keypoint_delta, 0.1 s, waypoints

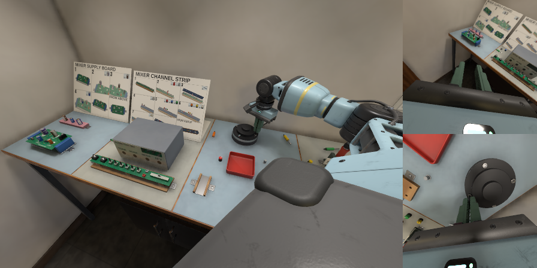R 259 446 568, 2 100 1, -61 1 79, 4. L -565 271 43, -29 41 86, 95 0 31, 25. Base. Head -40 40. Camera 534, 0 64 77, 100 0 0

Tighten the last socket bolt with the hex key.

R499500501504500515495500486 L500500500500499500500500500 E501500
